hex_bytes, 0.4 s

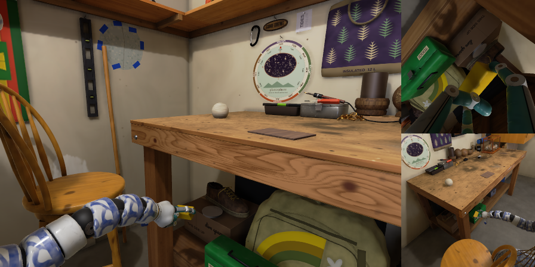R -77 477 805, 53 52 67, 16 -84 52, 76, tips 0 28 101, 49 25 151, -48 25 152. Camera 1057, 0 17 99, 100 0 0

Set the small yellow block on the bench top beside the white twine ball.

90E76342267182C86B92A800800800800800800800800800
